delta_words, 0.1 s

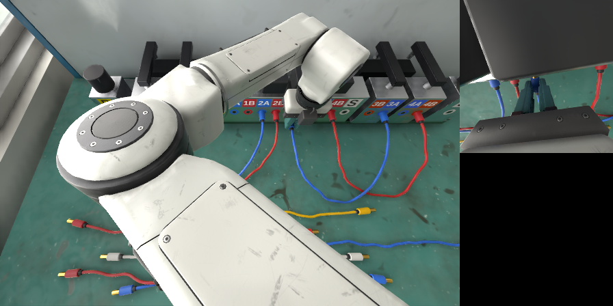R 173 456 285, 0 99 10, 100 0 0, 15. Base. Head 0 67. Camera 543, 0 92 39, 100 0 0

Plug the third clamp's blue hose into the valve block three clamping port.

R away 8 close 15 B500500500
